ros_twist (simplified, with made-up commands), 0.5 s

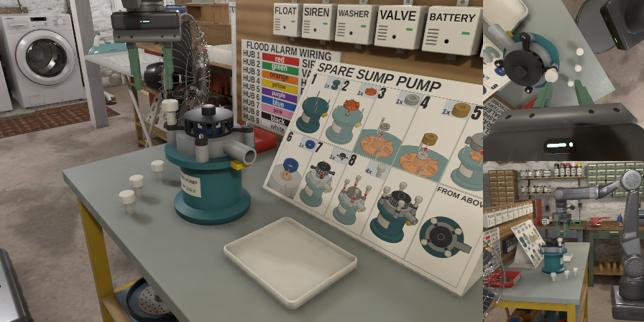R 457 -55 248, 0 0 -100, -84 55 -1, 44. Base. Camera 156 -691 396, 57 72 -41, 78 -62 -1

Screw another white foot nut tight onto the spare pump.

twist: {linear: {x: -0.041, y: 0.062, z: -0.098}, angular: {x: -0.01, y: 0.01, z: 2.12}}
gripper: {position: 0.044}
cmd_vel: {linear: {x: 0.000, y: 0.000}, angular: {z: 0.000}}
